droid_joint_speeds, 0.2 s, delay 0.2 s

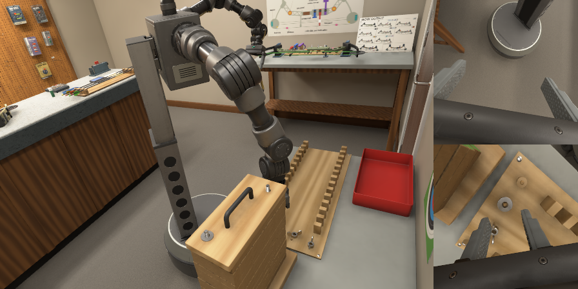R joints 4 89 -72 91 -24 -3 90, 154 -665 84, -5 -2 -100, -1 100 -2, 44. L joints 112 23 -143 88 -39 53 -167, 501 215 345, -44 -30 -85, -57 82 0, 110. Torso joints 864. Base. Camera -152 -1273 785, 20 84 -50, 94 -31 -14

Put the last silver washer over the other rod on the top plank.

[-0.01, -0.01, 0.00, -0.01, 0.01, 0.00, 0.00, 0.60, 0.00, 0.00, 0.00, 0.01, 0.00, 0.00, 0.01, 0.00, 0.000, 0.000, 0.000, 0.00]
